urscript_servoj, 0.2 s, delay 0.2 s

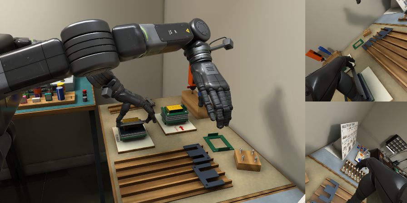R joints 114 18 -116 50 78 -105 111, 631 -309 240, 0 -9 -100, 2 -100 9, 96, tips 16 -24 117, 21 94 125, 4 98 125, -13 117 116, -28 112 97. L joints 88 14 -93 106 42 -85 89, 479 -49 93, 7 -1 -100, -99 11 -7, 96, tips 16 21 118, 21 -113 120, 4 -86 125, -13 -114 118, -28 -111 98. Torso joints 256. Base. Camera 321 -784 529, 26 87 -42, 96 -28 0
servoj([1.9858, 0.3149, -2.0295, 0.8658, 1.3675, -1.8327, 1.9377]) # right
rq_move(0) # right
set_thumb([0.016, -0.024, 0.117]) # right
set_index([0.021, 0.094, 0.125]) # right
set_middle([0.004, 0.098, 0.125]) # right
set_ring([-0.013, 0.117, 0.116]) # right
set_little([-0.028, 0.112, 0.097]) # right
servoj([1.5427, 0.2426, -1.6223, 1.8441, 0.7404, -1.4866, 1.5463]) # left
rq_move(0) # left
set_thumb([0.016, 0.021, 0.118]) # left
set_index([0.021, -0.113, 0.120]) # left
set_middle([0.004, -0.086, 0.125]) # left
set_ring([-0.013, -0.114, 0.118]) # left
set_little([-0.028, -0.111, 0.098]) # left
set_torso([0.256])
set_base([0.000, 0.000, 0.0000])

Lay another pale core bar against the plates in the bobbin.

set_ring([-0.013, 0.117, 0.115]) # right
set_little([-0.028, 0.113, 0.096]) # right
servoj([1.5345, 0.2462, -1.6280, 1.8440, 0.7304, -1.4808, 1.5479]) # left
rq_move(14) # left
set_thumb([0.015, 0.020, 0.119]) # left
set_middle([0.004, -0.082, 0.125]) # left
